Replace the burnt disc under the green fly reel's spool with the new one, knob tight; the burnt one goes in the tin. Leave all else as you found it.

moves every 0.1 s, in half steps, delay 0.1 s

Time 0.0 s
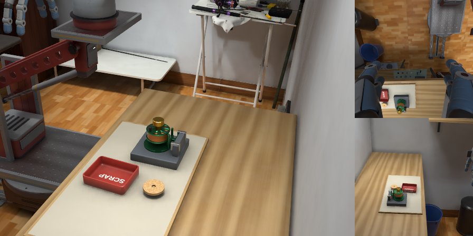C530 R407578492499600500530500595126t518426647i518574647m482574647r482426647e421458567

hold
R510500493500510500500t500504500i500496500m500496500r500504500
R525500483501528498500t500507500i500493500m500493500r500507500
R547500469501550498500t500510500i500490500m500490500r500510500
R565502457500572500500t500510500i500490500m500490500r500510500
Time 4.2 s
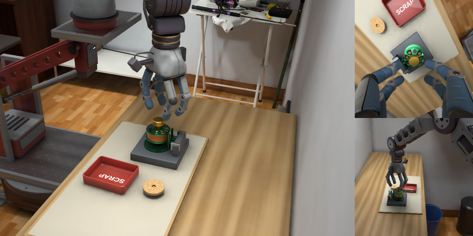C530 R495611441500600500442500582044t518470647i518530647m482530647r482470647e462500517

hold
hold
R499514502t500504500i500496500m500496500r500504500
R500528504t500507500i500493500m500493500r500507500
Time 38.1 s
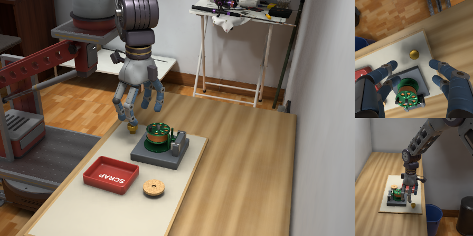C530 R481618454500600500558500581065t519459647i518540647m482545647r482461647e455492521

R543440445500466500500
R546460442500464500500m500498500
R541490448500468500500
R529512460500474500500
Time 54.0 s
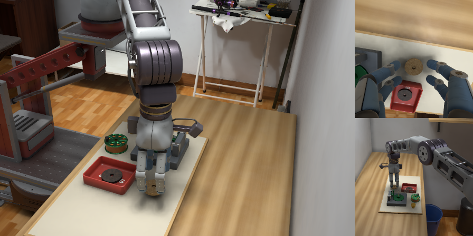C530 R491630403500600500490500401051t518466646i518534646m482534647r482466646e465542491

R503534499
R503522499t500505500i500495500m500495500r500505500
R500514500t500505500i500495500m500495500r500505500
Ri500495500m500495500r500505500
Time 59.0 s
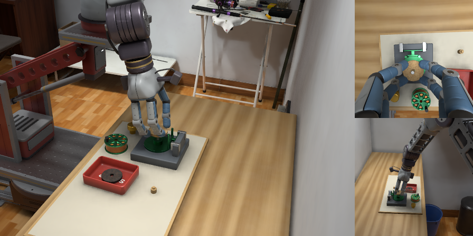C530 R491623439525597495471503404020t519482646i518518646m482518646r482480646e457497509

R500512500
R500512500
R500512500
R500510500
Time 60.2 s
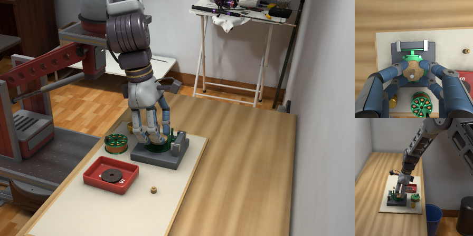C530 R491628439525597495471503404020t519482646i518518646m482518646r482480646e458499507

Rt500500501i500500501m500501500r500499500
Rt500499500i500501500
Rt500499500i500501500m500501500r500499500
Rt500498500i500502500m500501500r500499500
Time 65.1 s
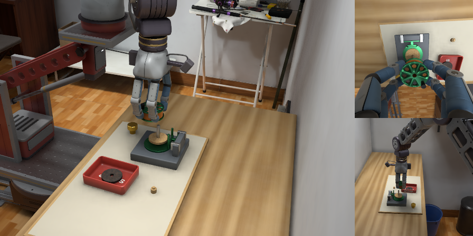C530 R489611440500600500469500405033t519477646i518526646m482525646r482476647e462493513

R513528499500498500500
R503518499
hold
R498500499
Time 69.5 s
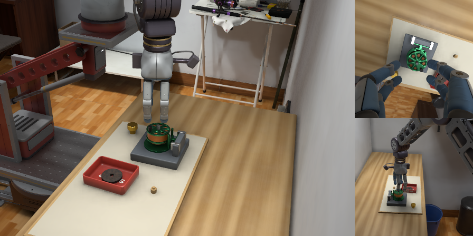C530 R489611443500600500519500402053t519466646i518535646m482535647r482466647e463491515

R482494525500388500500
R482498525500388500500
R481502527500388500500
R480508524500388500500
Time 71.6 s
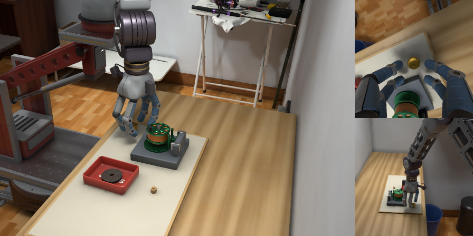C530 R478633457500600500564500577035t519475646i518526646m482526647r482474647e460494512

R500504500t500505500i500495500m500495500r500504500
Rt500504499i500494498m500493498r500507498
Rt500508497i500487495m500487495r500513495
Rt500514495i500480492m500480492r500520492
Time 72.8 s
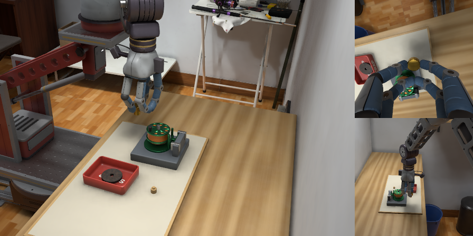C530 R483615452500600500544500590021t519482646i518518646m482507643r482495641e460487518

R558454445500426500500
R551484451500434500500
R539508461500448500500
R524524477500468500500
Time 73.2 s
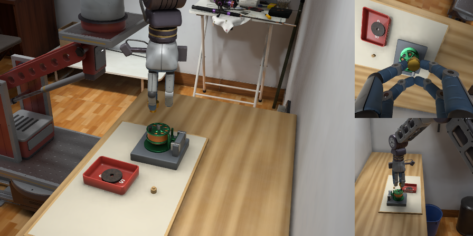C530 R495608441500600500492500600021t519482646i518518646m482507643r482495641e465493515

R510530491500486500500
R501522496
hold
R500500500
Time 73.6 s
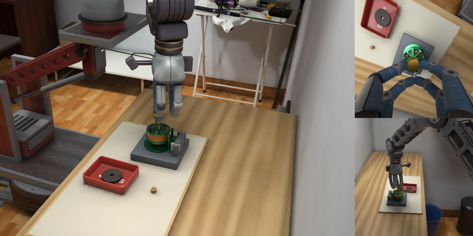C530 R496612440500600500486500599021t519482646i518518646m482507643r482495641e467496513

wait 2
R499502502
R500504500
R500508500
R500510500
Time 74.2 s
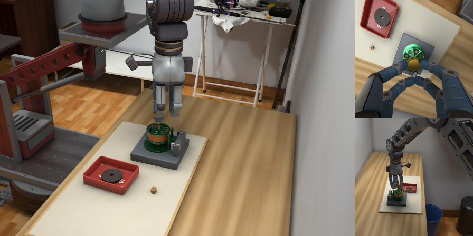C530 R496613440500600500486500599021t519482646i518518646m482507643r482495641e467496513

R500510500
R500508500
R500508500
R500508500
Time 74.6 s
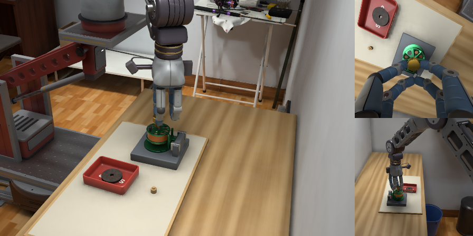C530 R496615440500600500486500599021t519482646i518518646m482507643r482495641e467497512

R500506500500498500500
hold
hold
R501500498500516500500
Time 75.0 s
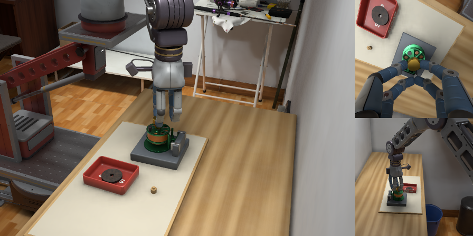C530 R496616440500600500485500599021t519482646i518519646m482507643r482495641e467497512

R500500494500538500500
R500500489500572500500
R497500486500602500500
R493500484500618500500
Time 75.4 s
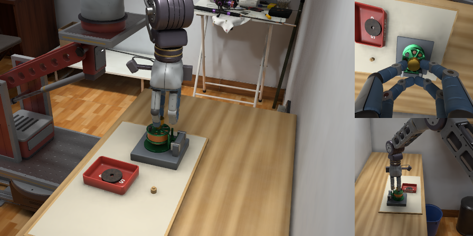C530 R496616438500600500522500597020t519482646i518518646m482507643r482495641e467498511

R491500486500620500500
R488500487500622500500
R485500490500622500500
R483500495500622500500
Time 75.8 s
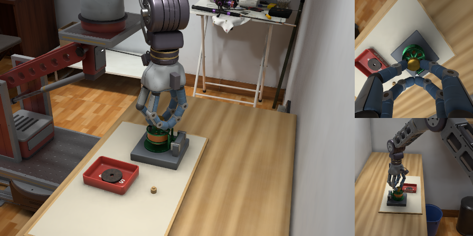C530 R494616435500600500589500545020t518482646i518518646m482507643r482495641e466500509

R482500497500622500500
R482500502500622500500
R484500507500622500500
R486500509500622500500
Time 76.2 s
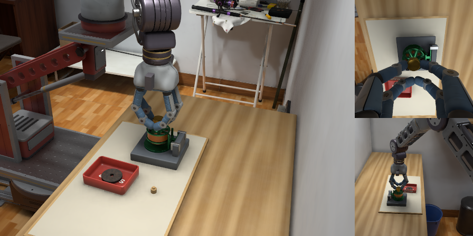C530 R490616435500600500587500450020t518482646i518518646m482507643r482495641e464499509

R489500513500622500500
R492500516500622500500
R493500517500622500500
R497500518500622500500
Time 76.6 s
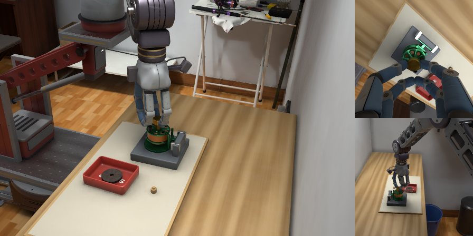C530 R488616438500600500528500404020t518482646i518518646m482507643r482495641e463497510

R502500518500620500500
R506500517500620500500
R509500516500622500500
R514500514500622500500
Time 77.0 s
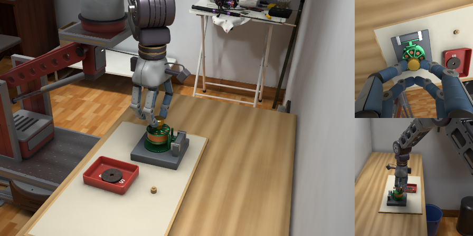C530 R488616442500600500435500424020t518482646i518518646m482507643r482495641e463494513

R515500510502622501500
R517500507502622501500
R518502503500622500500
R518502498500622500500
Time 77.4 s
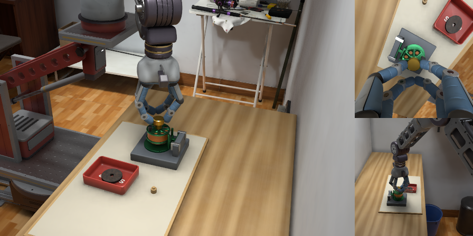C530 R492616444500600500400500501020t518482646i518518646m482507643r482495641e465494513

R517500494500622500500
R516500491500622500500
R513500490500614500500
R507500492500572500500
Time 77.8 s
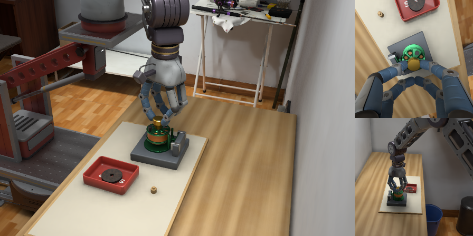C530 R495616442500600500436500577020t518482646i518518646m482507643r482495641e467496513

R503500497500528500500
hold
hold
Rt500510497i500486495m500494498r500504499
R500500500500498500500t500503499i500495498m500498499r500501499
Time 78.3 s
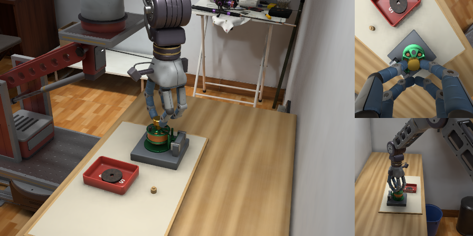C530 R496616442500600500446500584021t518482646i518518646m482507643r482495641e467496512

R499500502500490500500t500499500i500501500m500501500r500499500
R497502503500474500500
R493502508500436500500t500499500m500501500r500499500
R487500510500400500500t500499500i500501500m500501500r500499500
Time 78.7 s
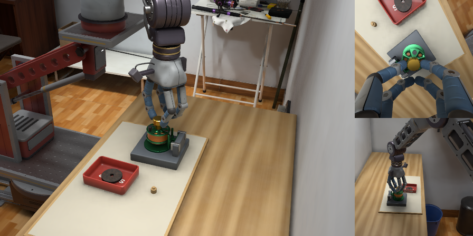C530 R495616442500600500428500570025t519480646i518520646m482509643r482494642e466495513

R484498509500382500500t500498500i500502500m500502500r500498500
R483500504500378500500
R483500500500378500500i500501500
R482500497500378500500i500499500m500504501r500496502
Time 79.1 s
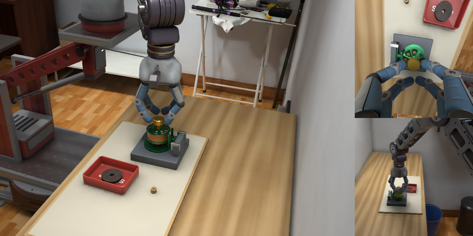C530 R492616444500600500400500501028t519478646i518522646m482510643r482492642e465494513

R483500493500378500500i500499500m500508502r500491503
R485500490500376500500t500501500m500509502r500489504
R488500487500376500500m500508502r500490503
R491498486500378500500
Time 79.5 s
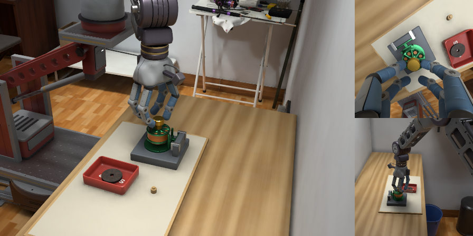C530 R489616442500600500436500423027t519478646i518521646m482518645r482484645e463494513

R494500483500378500500i500501500
R497500481500378500500r500498501
R503500482500378500500
R507498483500378500500
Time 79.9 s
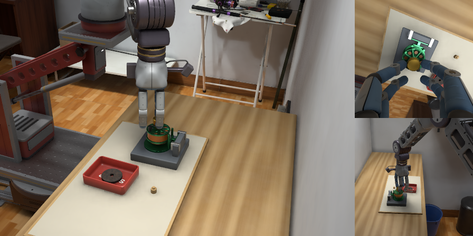C530 R488616438500600500519500402027t519479646i518522646m482521646r482479646e463496511

R510500485500376500500
R514500486500376500500
R516500491500378500500m500501501
R517500494500378500500
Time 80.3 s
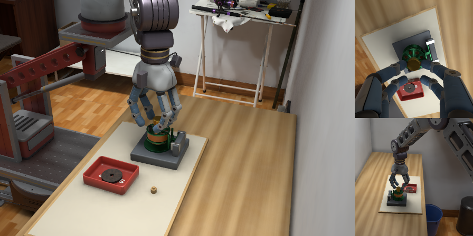C530 R490616435500600500588500453027t519479646i518522646m482521646r482478647e464498509

R518500498500378500500t500499500
R519500501500378500500
R517500505500378500500
R515500510500376500500
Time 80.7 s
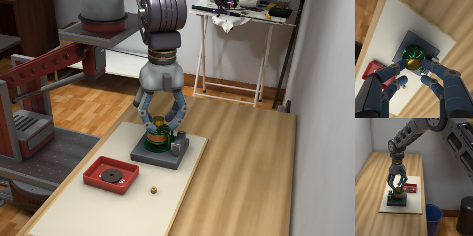C530 R494616435500600500588500548028t519478646i518522646m482522647r482478647e466500509

R512500513500376500500
R509498514500378500500
R506500517500378500500
R503500519500386500500
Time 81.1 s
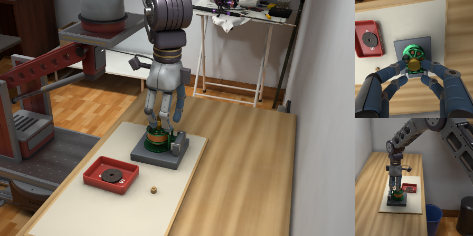C530 R496616438500600500518500598028t519478646i518522646m482522647r482478647e467498511

R502500512500426500500
hold
hold
hold
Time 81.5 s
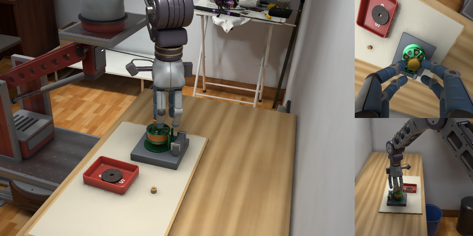C530 R496616440500600500485500599028t519478646i518522646m482522647r482478647e467497512

Rt500502501i500497500m500496500r500504500
R498500499500504500500t500504501i500495500m500494500r500505500
R499500497500512500500t500504500r500505500
R500500496500526500500i500499500m500499500r500501500
R499502491500562500500t500505498i500492497m500493497r500507497
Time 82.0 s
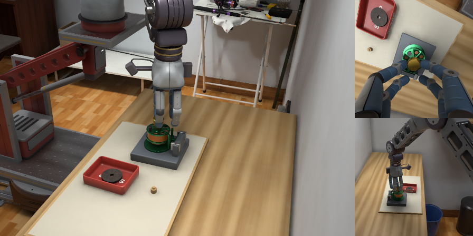C530 R496616440500600500491500600024t519480647i518520647m482517647r482483647e467497512

R498500484500598500500t500510496i500484494m500486494r500514494
R494500483500618500500t500514495i500479492m500481492r500519492
R491500484500622500500t500513495i500480492m500486494r500513494
R488500487500622500500t500514495i500479492r500509497
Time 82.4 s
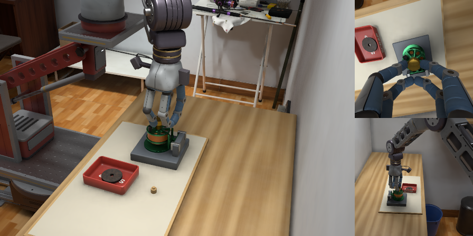C530 R495616437500600500558500582021t518482646i518519646m482506642r482494642e467499510

R485500490500622500500
R483500493500624500500
R482500497500624500500m500491496r500508496
R482500502500622500500
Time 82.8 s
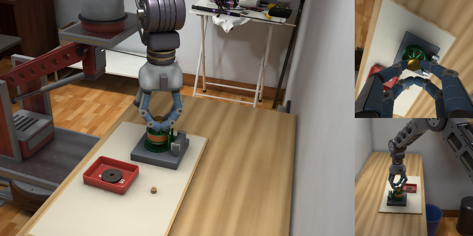C530 R492616435500600500600500495021t518482646i518518646m482506642r482494643e465500509

R483500506500622500500
R484500509500624500500
R487500512500624500500
R490500515500622500500
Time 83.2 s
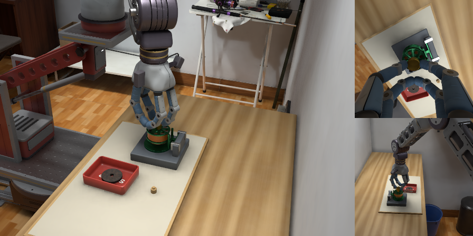C530 R488616437500600500559500420020t518481647i518518646m482506643r482495642e463498510

R493500517500622500500
R497500518500622500500
R502500518500624500500
R506500517500624500500
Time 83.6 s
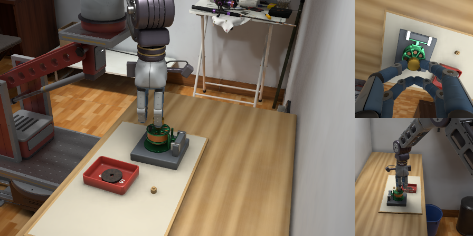C530 R488616440500600500475500403020t518481647i518518646m482506643r482494642e463495512

R509500516500622500500
R512500513500622500500
R515500510500622500500
R517500507500624500500
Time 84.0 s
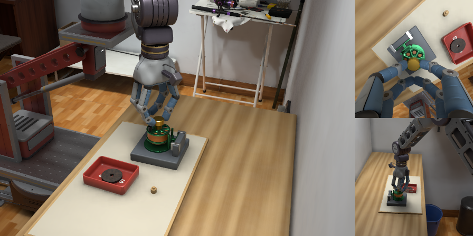C530 R490616443500600500409500458020t518482647i518518646m482506643r482494642e464494513

R518500503500624500500
R518500498500622500500
R517500494500622500500
R516500491500624500500
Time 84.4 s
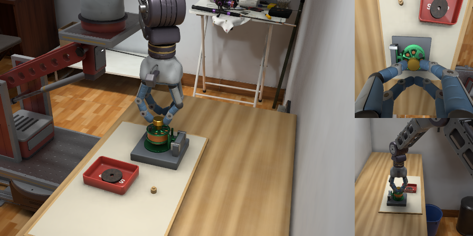C530 R494616443500600500410500543020t518482647i518518646m482506643r482494642e466495513

R513500488500616500500
R507500492500574500500
R503500497
R500500500500504500500
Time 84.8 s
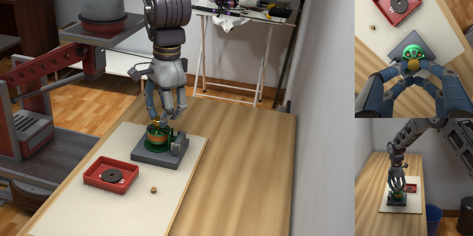C530 R496616442500600500446500584020t518482647i518518646m482506643r482494642e467496512

R500500500
Rt500511496i500484494m500493497r500506497
Rt500504499i500495498m500498499r500502499
R500500500500496500500t500499500i500501500m500501500r500499500
R499500502500488500500
R497500503500474500500t500499500m500501500r500499500
R493500508500438500500t500499500i500501500m500501500r500499500
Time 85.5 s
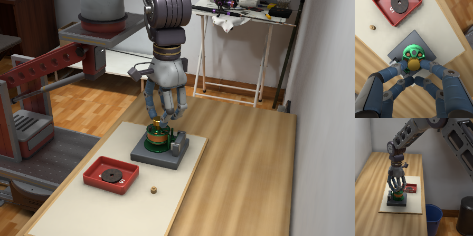C530 R496616442500600500443500582024t518480647i518520647m482508643r482493643e467496512

R487500510500402500500t500497500i500503500m500503500r500497500
R484500509500382500500t500496500
R483500506500378500500
R483500500500378500500t500500499i500499500m500507502r500493502
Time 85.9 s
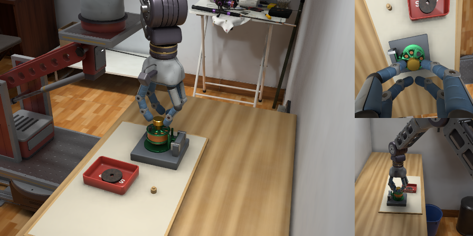C530 R493616443500600500406500534029t518477647i518522647m482510643r482491643e466494513

R482500497500376500500t500502500m500509503r500491503
R483500493500376500500t500502500i500499500m500509503r500490503
R485500490500378500500m500506502r500493502
R488500487500378500500m500504501
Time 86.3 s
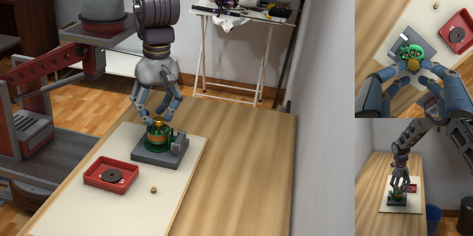C530 R490616443500600500414500448028t518478647i518522647m482518645r482483645e464494513

R491500486500378500500r500498501
R494500483500378500500
R499500480500378500500r500499500
R503500482500376500500
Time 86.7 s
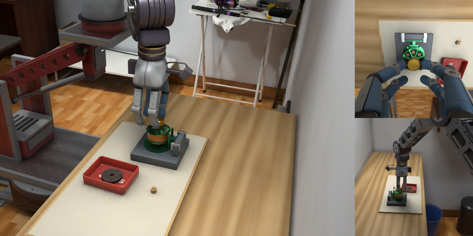C530 R488616440500600500485500401028t518478647i518522647m482521646r482479647e463495511

R507500483500376500500
R508502484500378500500
R512500485500378500500
R516500491500378500500
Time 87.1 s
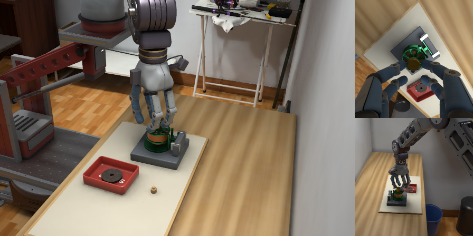C530 R489616436500600500568500426028t518478647i518522647m482521646r482478646e463498510

R519500495500378500500
R518500498500378500500
R519500501500376500500
R517500507500376500500
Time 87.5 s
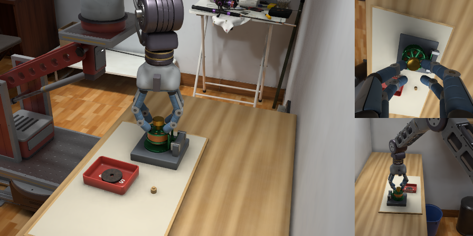C530 R493616435500600500599500517028t518478647i518522647m482521646r482478646e466500509

R515500510500378500500
R512498513500378500500
R511500515500378500500
R506500517500378500500
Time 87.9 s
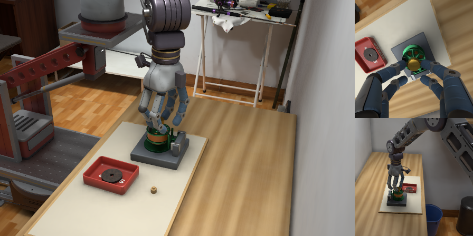C530 R495616437500600500558500581028t518478647i518522647m482521646r482478646e467499510

R502500516500386500500
R500500511500426500500
hold
hold
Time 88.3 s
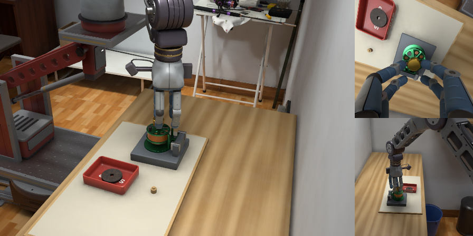C530 R496616440500600500486500599028t518478647i518522647m482521646r482478646e467497511

R500500500500500500500
hold
Rt500502500i500498500m500499500r500501500
Rt500505500i500495500m500496500r500505500
R500500500500504500500t500505500i500495500
R501500498501512498500t500502500i500498500m500496500
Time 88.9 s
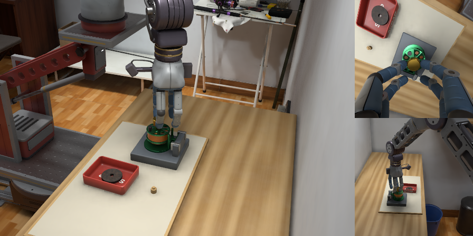C530 R496616440500600500485500599024t518480647i518520647m482519646r482481646e467497512

R500500496501526498500t500504498i500495498m500497499r500503499
R499500491500562500500t500509496i500487495m500490496r500509496
R497500486500600500500t500514494i500480492m500484493r500516493
R494500483500618500500t500515494i500479491m500485493r500515493
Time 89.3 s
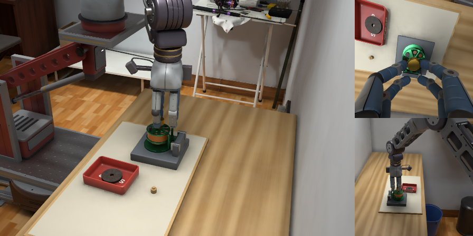C530 R496616438500600500518500598022t518481646i518519646m482513644r482487644e467498511

R491500484502622501500i500479492m500490496r500511496
R488500487502622501500t500515495r500507498
R485498490500622500500
R483498493499624502500
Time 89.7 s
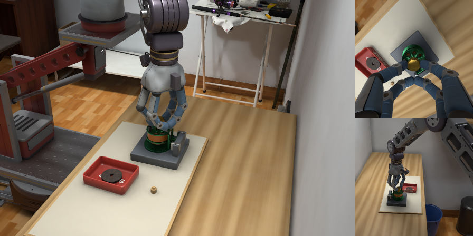C530 R494616435501600500592499539020t518482647i518518646m482506642r482494642e466500509

R482500497499624502500
R482500502500622500500
R483500506500622500500
R486500509500622500500
